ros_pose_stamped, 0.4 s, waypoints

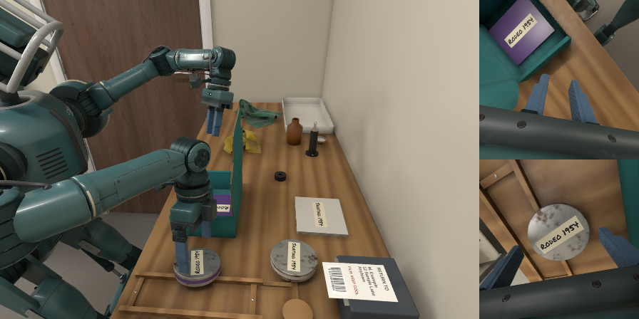R 497 -197 65, 0 -19 -98, 17 97 -19, 110. L 479 165 169, -15 -32 -94, -61 78 -17, 30. Base. Camera 635 -630 539, -8 86 -50, 100 8 -2
right_pose: {position: {x: 0.4968, y: -0.1973, z: 0.0651}, orientation: {x: 0.087, y: 0.992, z: -0.095, w: 0.007}}
right_gripper: {position: 0.1096}
left_pose: {position: {x: 0.4794, y: 0.1653, z: 0.1686}, orientation: {x: 0.308, y: -0.935, z: 0.130, w: 0.121}}
left_gripper: {position: 0.0300}
base: {forward: 0.0000, left: 0.0000, turn_left: 0.000}

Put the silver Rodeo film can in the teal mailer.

right_pose: {position: {x: 0.4974, y: -0.2052, z: 0.0286}, orientation: {x: 0.089, y: 0.991, z: -0.102, w: 0.006}}
left_pose: {position: {x: 0.5130, y: 0.1705, z: 0.1821}, orientation: {x: 0.449, y: -0.855, z: 0.184, w: 0.182}}
base: {forward: -0.0001, left: 0.0000, turn_left: 0.000}
